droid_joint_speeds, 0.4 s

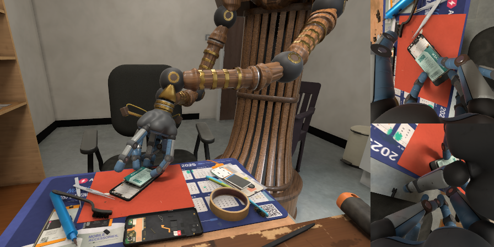R joints 51 19 -62 93 24 -55 71, 810 -191 656, 68 26 -68, 46 -88 13, 0, tips 0 27 161, 32 5 189, -1 36 190, -32 4 190. L joints -9 54 -55 50 20 -69 146, 882 -144 687, 48 -2 -88, 6 -100 6, 44, tips 0 31 180, 115 0 177, 0 -32 180, -129 0 171. Torso joints 244. Camera 1276 241 1006, -81 -50 -31, -53 85 1

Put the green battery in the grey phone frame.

[0.00, 0.00, 0.00, 0.00, 0.00, 0.00, 0.00, 1.00, 0.000, 0.000, 0.000, 0.000, 0.000, 0.000, 0.000, 0.000, 0.000, 0.000, 0.000, 0.000, 0.00, -0.01, -0.01, 0.01, -0.02, -0.02, 0.00, 0.85, 0.000, 0.000, 0.000, 0.000, 0.000, 0.000, 0.000, 0.000, 0.000, 0.000, 0.000, 0.000, 0.000]
